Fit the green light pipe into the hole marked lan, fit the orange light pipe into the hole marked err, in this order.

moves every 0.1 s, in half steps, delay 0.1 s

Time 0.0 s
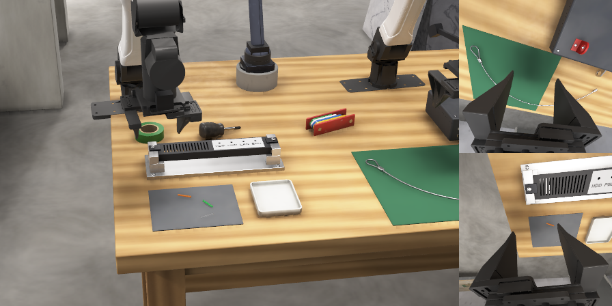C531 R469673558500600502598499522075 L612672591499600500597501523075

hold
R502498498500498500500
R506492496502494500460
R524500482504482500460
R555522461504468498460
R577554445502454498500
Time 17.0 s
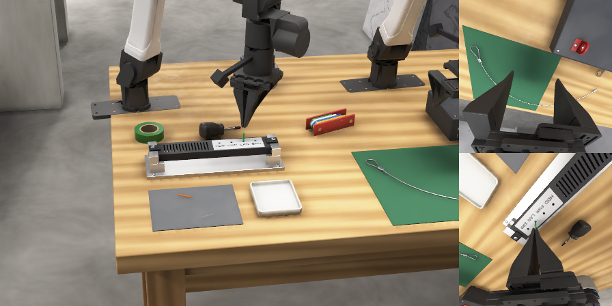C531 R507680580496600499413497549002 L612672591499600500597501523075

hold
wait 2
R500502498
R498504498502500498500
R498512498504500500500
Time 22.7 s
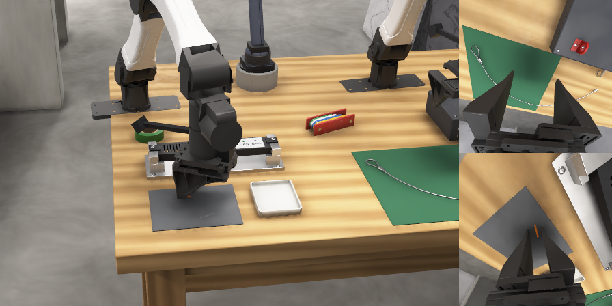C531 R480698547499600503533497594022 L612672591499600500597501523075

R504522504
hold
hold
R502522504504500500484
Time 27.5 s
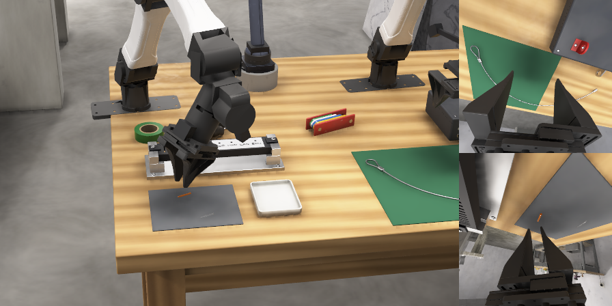C531 R480693546452585477567518428018 L612672591499600500597501523075

R506502496462544495500
R504502496476524498500
R502498496486510498500
hold
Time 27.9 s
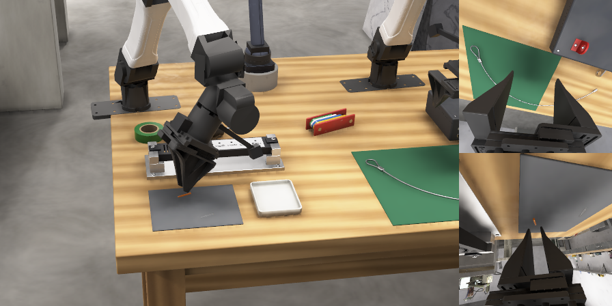C531 R480695546447581474546501411018 L612672591499600500597501523075

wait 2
R502498498496500500500
R504506498
R504512500498502500500
R504518502498504500500
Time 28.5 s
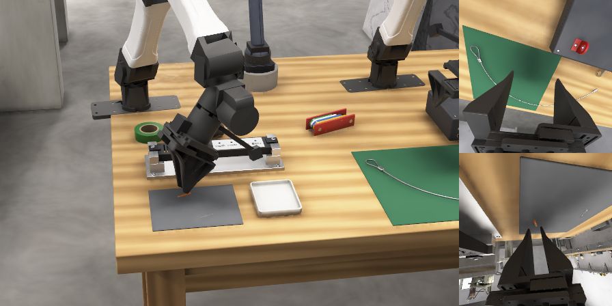C531 R480696546447581474545500411018 L612672591499600500597501523075

R504520504
R504522504
R502524504502500500500
R502524504
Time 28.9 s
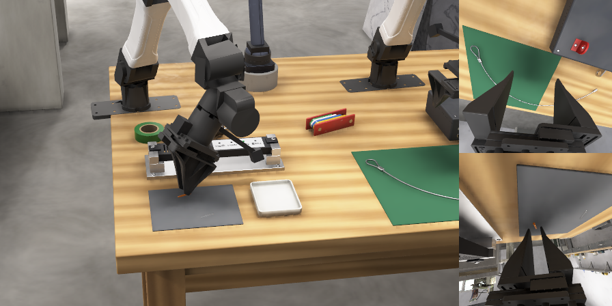C531 R481697546447581473544499410018 L612672591499600500597501523075

R502520504
hold
hold
R502518504504500500488
hold
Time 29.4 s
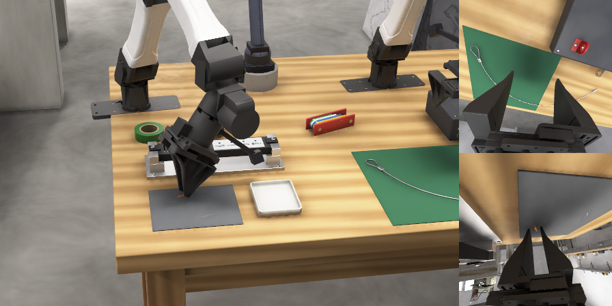C531 R480698546447581474544500410012 L612672591499600500597501523075

hold
R506518500502500500497
hold
R504518500502500500504
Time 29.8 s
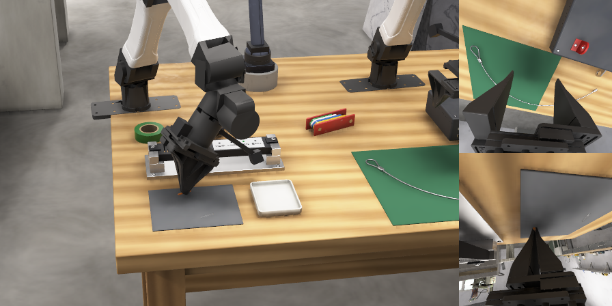C531 R481698547447580474544500410002 L612672591499600500597501523075

hold
hold
hold
hold
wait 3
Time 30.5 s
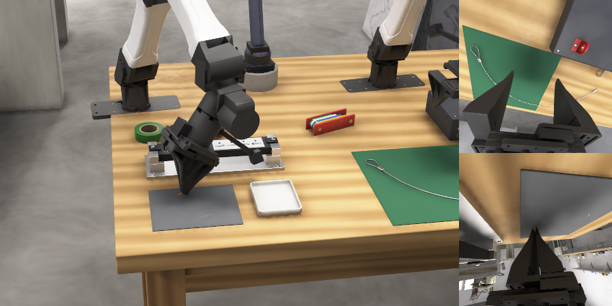C531 R480698547447580474544500410002 L612672591499600500597501523075

hold
R504518500502500500497
hold
hold
R504518500502500500505
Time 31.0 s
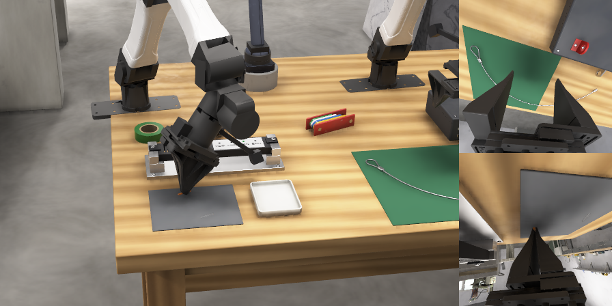C531 R480698547447580474544500410002 L612672591499600500597501523075

R504502500500500500500
R504476500498500498500
R506448504500494500500
R512422508504480504500
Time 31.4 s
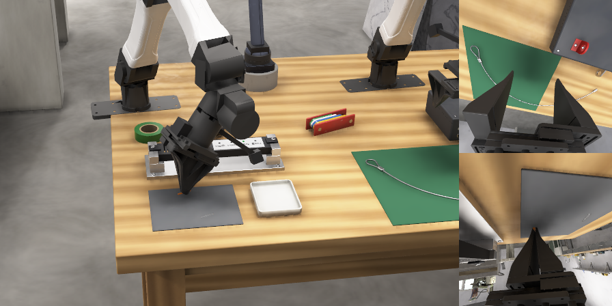C531 R480697547446580475544501410002 L612672591499600500597501523075

R520414512514460512500
R526426518528438522500
R530442525537422531500
R530454529541418535500
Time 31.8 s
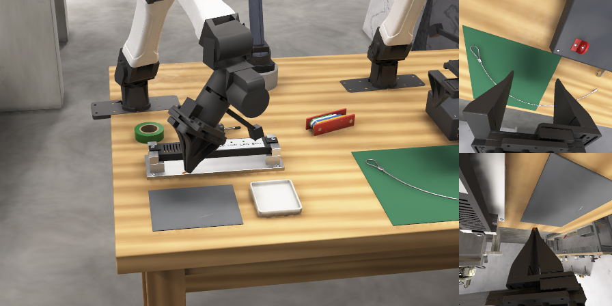C531 R483686550446579471563515424002 L612672591499600500597501523075

R528468528541418539500
R528480528541418541500
R526488528543418543500
R523490530543418545500
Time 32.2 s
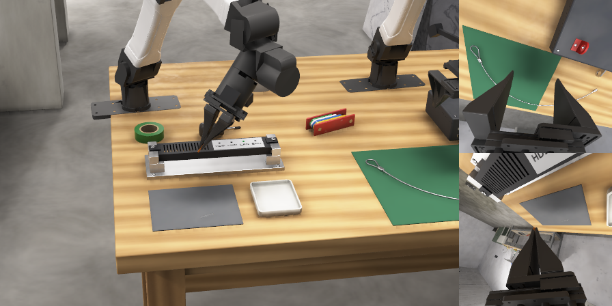C531 R489678556447576461585550483002 L612672591499600500597501523075

R526486528539420545500
R528484528535422545500
R527486530533422545500
R527490530533422547500
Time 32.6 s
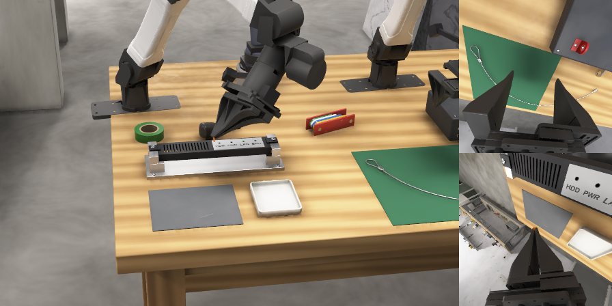C531 R495674561451572451561568540002 L612672591499600500597501523075

R527490530531422549500
R530488527529422551500
R532488527527424550500
R534490527525424550500
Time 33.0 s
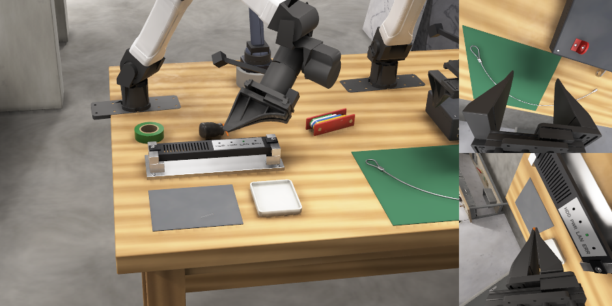C531 R501675567454569443505566575002 L612672591499600500597501523075

R534492529525424552500
R531494531525424554500
R532498529523426554500
R532504529521426556500
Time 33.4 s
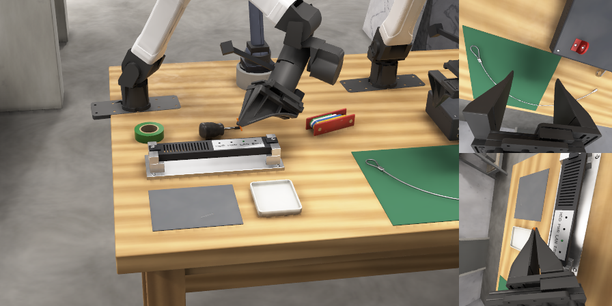C531 R507675573461565434444540573002 L612672591499600500597501523075

R532514529517434554500
R529526531513444548500
R524534526509462534500
R514538520506480518500
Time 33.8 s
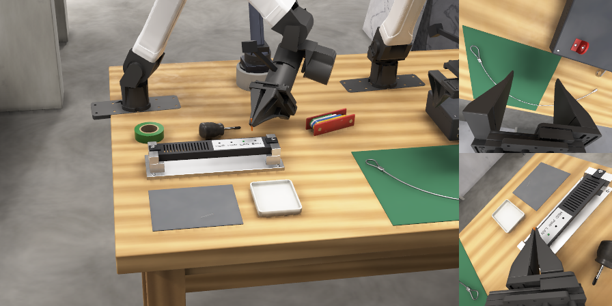C531 R512679578467561428413509548002 L612672591499600500597501523075

R508534510
hold
hold
hold
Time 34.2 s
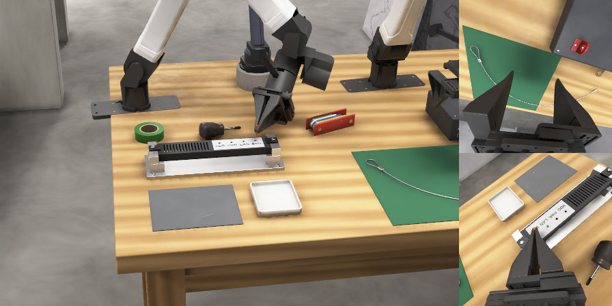C531 R514683580469561427409502541002 L612672591499600500597501523075

hold
R500512504500498502500
R500516506
R498518506
R498516506
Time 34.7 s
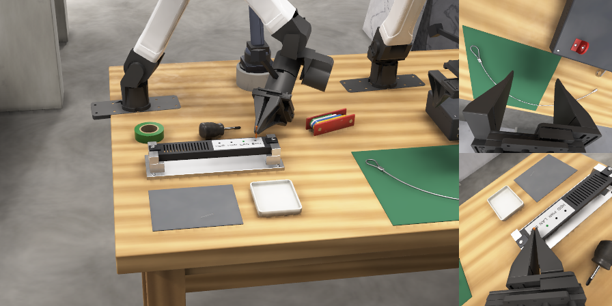C531 R514684580469561427409502541002 L612672591499600500597501523075

R498514504498500502500
R500514502
R502516500
R508512498500500498500
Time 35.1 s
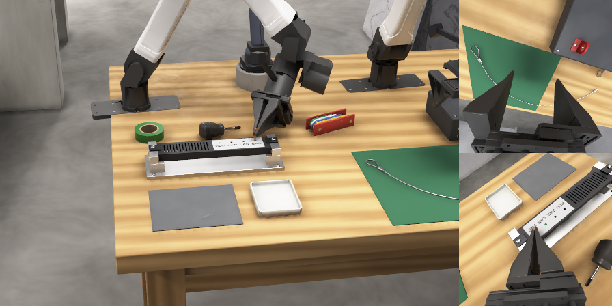C531 R513685581468561427409502541002 L612672591499600500597501523075

R510510498500500496500
R506508498500500498500
R498508498502500500500
R494508500
R494508502502500498500
R500510506
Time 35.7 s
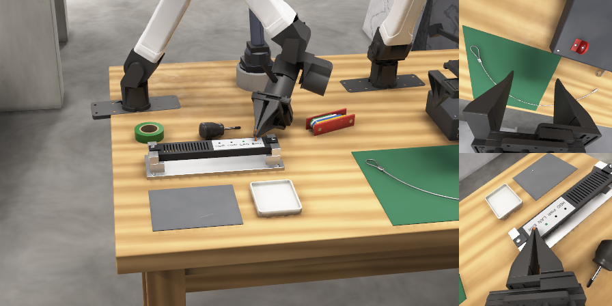C531 R513686580469560427409502541002 L612672591499600500597501523075

R506512506504500498500
R504514502
hold
R504514502504500500500
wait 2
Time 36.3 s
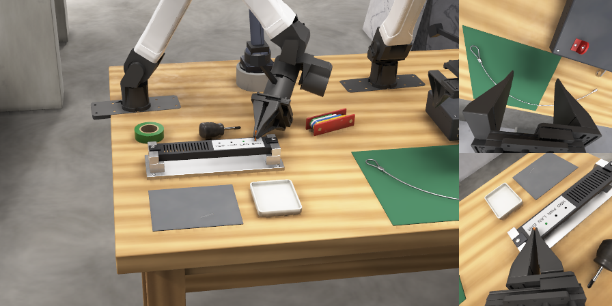C531 R513686580468560427409502541002 L612672591499600500597501523075

hold
R504510502502500500512
R502502500500498500500
R502484498498500500500
R506466496500500494500
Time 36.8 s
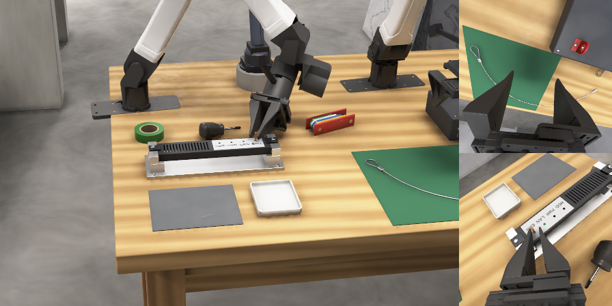C531 R513686581468560427409500540014 L612672591499600500597501523075

R502460494518508488500
R500462496538518481500
R500466496554524473500
R502470498563524469500
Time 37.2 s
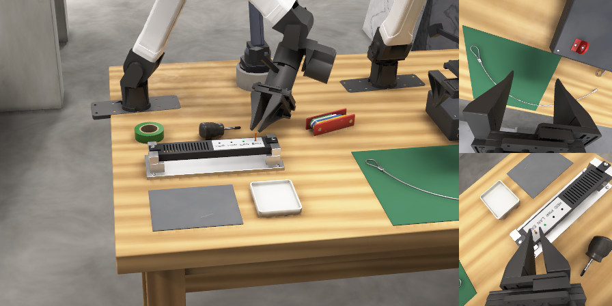C531 R513682580467574441412499548014 L612672591499600500597501523075

R502476502565522463500
R504478504565522457492
R506482502555516455500
R508484498541512457500
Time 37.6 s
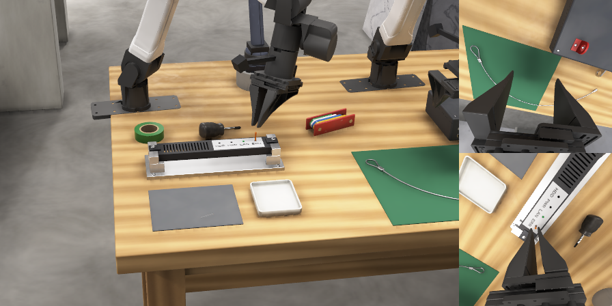C531 R513679581485598488421495561002 L612672591499600500597501523075

R504494500527508468500
R502502498516504480500
R502504498
R500500498
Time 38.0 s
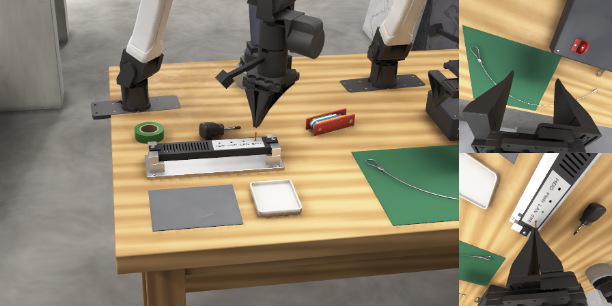C531 R513680581498600502423497564002 L612672591499600500597501523075

hold
hold
R502498498
R502502498
R500506498
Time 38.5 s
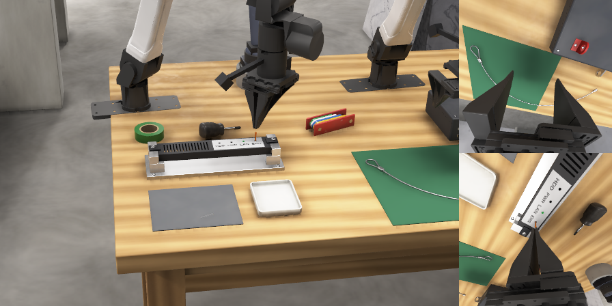C531 R513681581498600503423497564002 L612672591499600500597501523075

R500508496
R500506496
R502506498500500496500
R500514502502500498500
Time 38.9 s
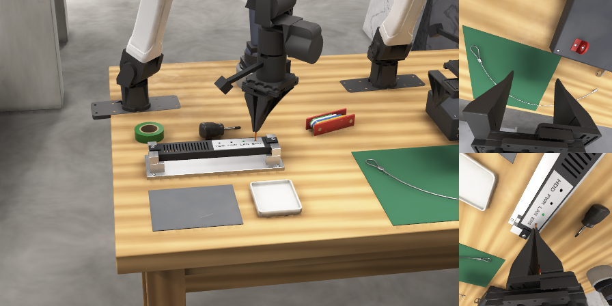C531 R513683581498600502423497564002 L612672591499600500597501523075

R498520504504500500500
R498526506506500500500
R498534508508500502500
R496540510
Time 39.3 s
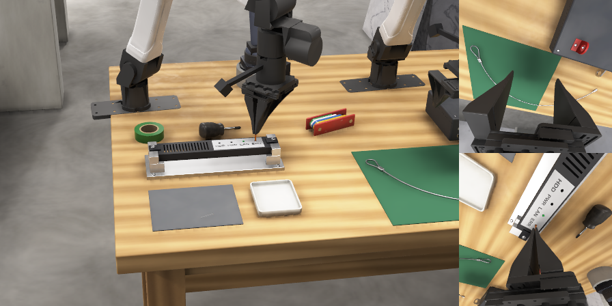C531 R513684581499600503423497564002 L612672591499600500597501523075

R494544510510500504500
R494542510
R494544514512500504500
R492546514
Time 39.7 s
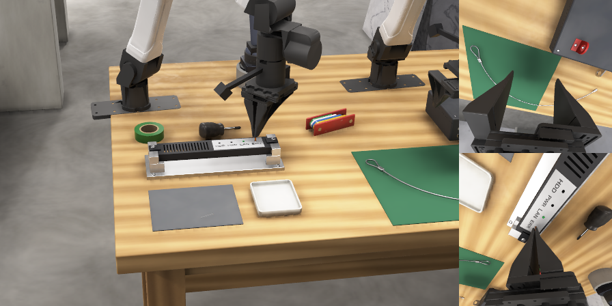C531 R513686581499600503423497564002 L612672591499600500597501523075

R492548514
R492550516
R492552516514500506500
R492550516
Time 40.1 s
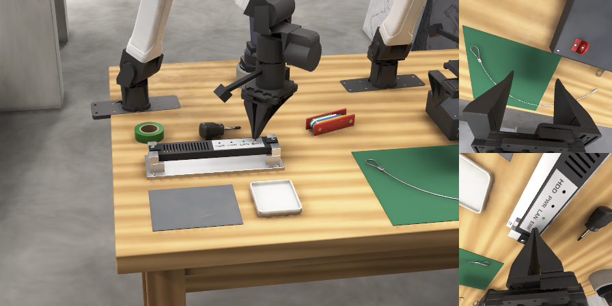C531 R513687581499600503423497564002 L612672591499600500597501523075

R492548518514500506500
R490546518516500506500
R490548520
R490550522
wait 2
R496522510510500502500
R500494500502500498500
R502476500500500496500
R504458500
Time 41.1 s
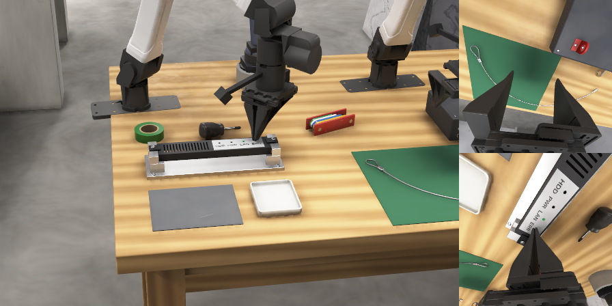C531 R513687581498600503423496564002 L612672591499600500597501523075

R500430508
R492410520498498492540
R463410543500500494540
R441422567502500500540
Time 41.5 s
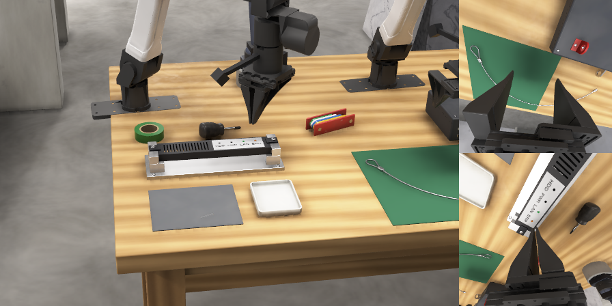C531 R511676583499600503423497563015 L612672591499600500597501523075

R431442573502500502540
R433462567504500502531
R447478551
R463488535
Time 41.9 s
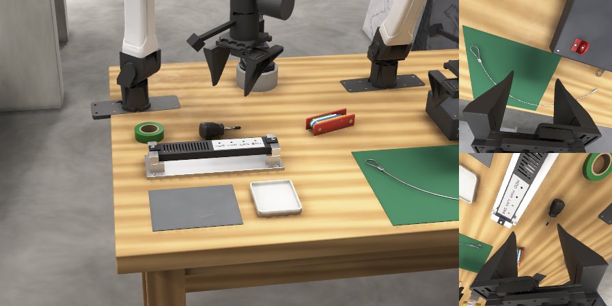C531 R499666595499600504422497563075 L612672591499600500597501523075

R480494522
hold
R494498512
hold
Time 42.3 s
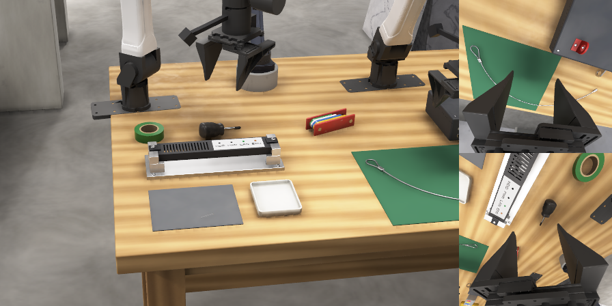C531 R496665597499600504422497563075 L612672591499600500597501523075

hold
hold
hold
hold
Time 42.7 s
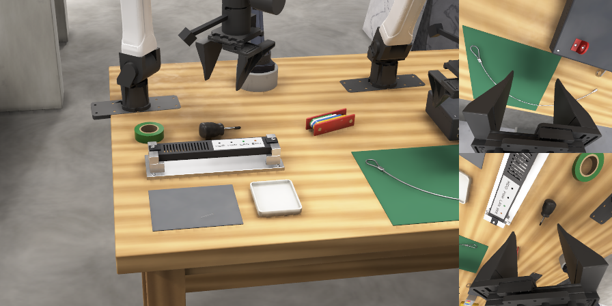C531 R496665597499600504422496563075 L612672591499600500597501523075

hold
hold
hold
hold
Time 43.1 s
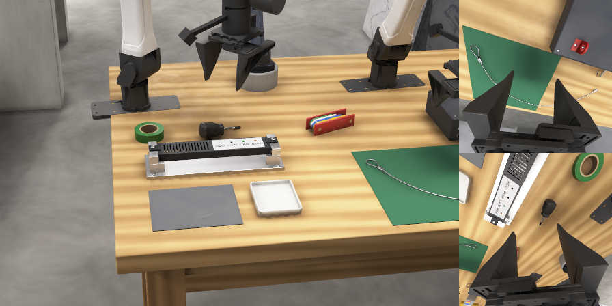C531 R496665597499600504422496563075 L612672591499600500597501523075

done
